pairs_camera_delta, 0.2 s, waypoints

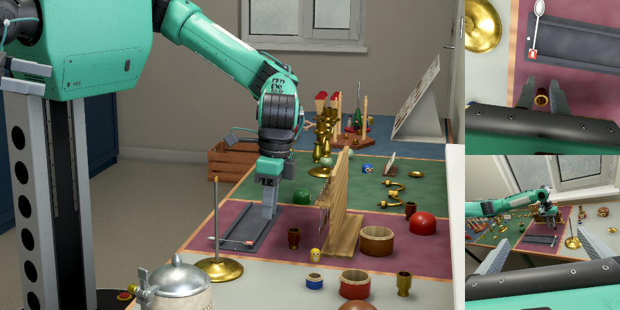R -351 -139 1247, 96 17 22, 14 38 -91, 110. L 75 114 1391, -7 96 29, 29 -25 92, 24. Camera 566, -1 -96 -27

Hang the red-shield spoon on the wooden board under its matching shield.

R: position x=+0 y=+0 z=+0 rotation rx=+0.0 ry=-0.1 rz=+0.0 | L: position x=-15 y=+9 z=-10 rotation rx=+2.6 ry=-2.0 rz=+8.8
